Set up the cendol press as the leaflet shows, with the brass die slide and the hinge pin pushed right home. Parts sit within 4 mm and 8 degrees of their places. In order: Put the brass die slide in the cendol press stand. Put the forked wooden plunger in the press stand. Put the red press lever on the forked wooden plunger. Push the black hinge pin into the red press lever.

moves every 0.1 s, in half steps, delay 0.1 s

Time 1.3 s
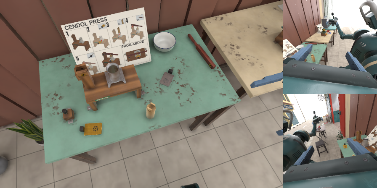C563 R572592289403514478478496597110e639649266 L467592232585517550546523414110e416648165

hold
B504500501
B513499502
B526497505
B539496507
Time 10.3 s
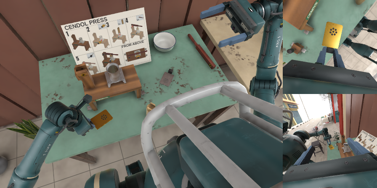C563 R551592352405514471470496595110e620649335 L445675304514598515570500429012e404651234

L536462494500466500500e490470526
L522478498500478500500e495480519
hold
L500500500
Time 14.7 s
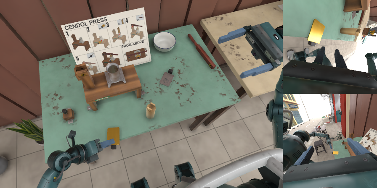C563 R560592326405514471470496595110e629649308 L465688287564563543560423522037e415649190

L504502500497474473500
L504502500497474473500
L504504501497474473505
L502504501499474474500
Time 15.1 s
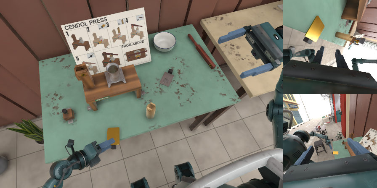C563 R560592326405514471470496595110e629649308 L466689287566550555538414533042e416648184

L503504499499472474500
L502504494497474473500
L503506492497476473504
L502510490497476473500
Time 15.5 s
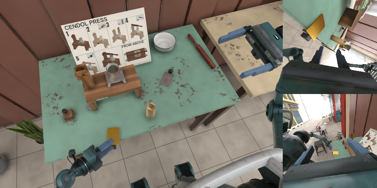C563 R560592326405514471470496595110e629649308 L467690287563538568512409540046e420650178

L502514484498476471500
L501516479498478471500
L502518477498478471500
L501520473498478470500
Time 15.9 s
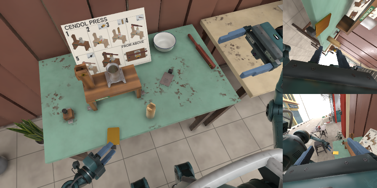C563 R560592326405514471470496595110e629649308 L467693282558526578485410541046e429658168

L501522468498480470500
L501524468498480470500
L501524468498480470500
L500522470498482470500
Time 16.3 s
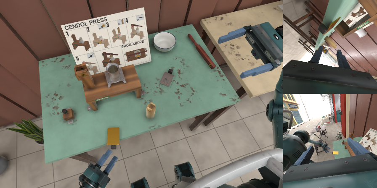C563 R560592326405514471470496595110e629649308 L467698275549514586458417537046e446666157

L501522475498482470500
L501522481499482468500
L501520485501482468500
L499518491501482468500e567526493
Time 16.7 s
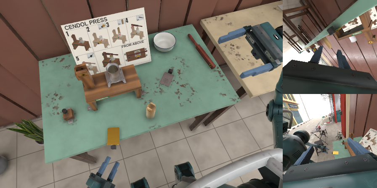C563 R560592326405514471470496595110e629649308 L467703271539503592435430530046e460671152

L499518497501482468500
L499516504504484467500
L498516510505484468500
L498514512505484468500
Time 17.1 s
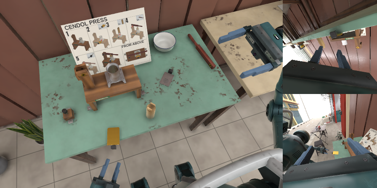C563 R560592326405514471470496595110e629649308 L467707271526492596417448518046e473677154

L497514514504484467500
L497514514504484467500
L498516512504484467500
L498514512505484468500
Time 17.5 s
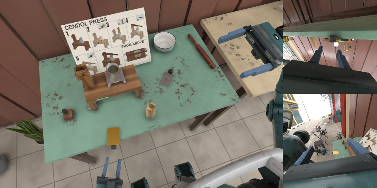C563 R560592326405514471470496595110e629649308 L466710274511484598405470506046e482682158

L498514512505486470500
L496514511503488474500
L497512509502488477500
L498510506502490482500
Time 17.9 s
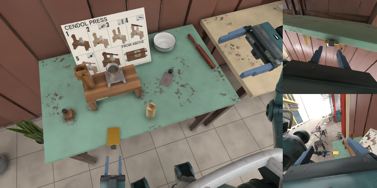C563 R560592326405514471470496595110e629649308 L465713276497480598401491495046e490685162

L500508506504492484500
L499506504502494488500
L499502502500496494500
hold
